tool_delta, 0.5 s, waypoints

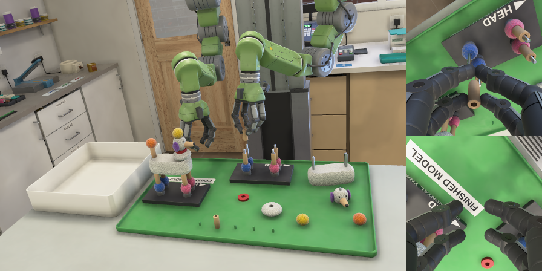R -90 516 1133, 0 100 0, 89 0 46, 22, tips 19 -19 146, 18 19 147, -18 19 146, -18 -19 146. L 73 484 1122, -13 98 -13, 66 -1 -75, 0, tips 18 7 146, 18 -6 146, -18 -13 146, -18 14 146. Base. Camera 647, -6 40 92, 99 15 0

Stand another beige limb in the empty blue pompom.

R500500500500500500501t500500500i500500500m500500500r500500500 L513492506501502498500t500499498i500503499m500505498r500495498 B500500500
